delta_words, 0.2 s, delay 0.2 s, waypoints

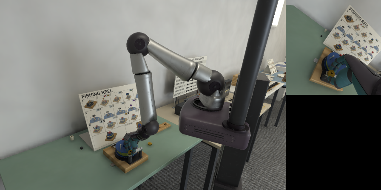R -28 625 824, -3 100 4, -58 -5 81, 18, tips 15 29 125, 24 62 125, 6 62 125, -10 42 56, -22 41 51. Base. Camera 732, 2 35 94, 100 -6 0

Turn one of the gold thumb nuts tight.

R right 0 cw 53 close 15t501514496i499495499m500496498r500501500l501499501 B500500500
